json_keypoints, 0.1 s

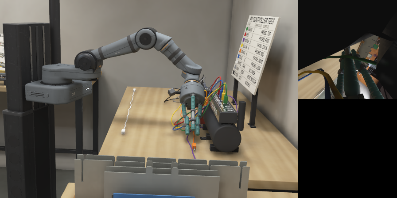R 741 -135 908, 24 -74 -63, 92 -5 40, 28. Base. Camera 1033 -1457 1347, -33 92 -23, 94 34 3
{"arm": {"points": [712.4, -46.1, 983.3, 718.9, -134.1, 898.5, 762.6, -136.2, 917.5]}, "base": [0.0, 0.0, 0.000]}

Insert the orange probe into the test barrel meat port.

{"arm": {"points": [714.0, -50.9, 983.3, 719.3, -138.7, 897.9, 765.7, -141.0, 918.1]}}
